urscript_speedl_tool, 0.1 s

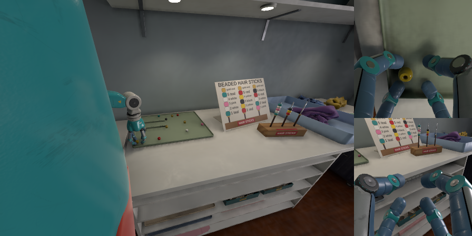R 222 260 13, 44 0 90, 64 70 -31, 30, tips 0 -22 123, 22 0 123, 0 21 123, -22 0 123. L -199 387 486, 0 100 0, 52 0 85, 34, tips 0 24 123, 23 0 123, 0 -24 123, -24 0 123. Base. Head 58 28. Camera 407, 0 47 88, 100 0 0

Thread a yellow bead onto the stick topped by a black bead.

speedl(in_tool([0.000, 0.000, 0.000, 0.00, 0.00, 0.00]), a=5) # right
rq_move(196) # right
set_thumb([0.000, 0.000, 0.000]) # right
set_index([0.000, 0.000, 0.000]) # right
set_middle([0.000, 0.000, 0.000]) # right
set_ring([0.000, 0.000, 0.000]) # right
speedl(in_tool([0.000, 0.000, 0.000, 0.00, 0.00, 0.00]), a=5) # left
rq_move(185) # left
set_thumb([0.000, 0.000, 0.000]) # left
set_index([0.000, 0.000, 0.000]) # left
set_middle([0.000, 0.000, 0.000]) # left
set_ring([0.000, 0.000, 0.000]) # left
set_base([0.000, 0.000, 0.00])
set_head([0.00, 0.00])
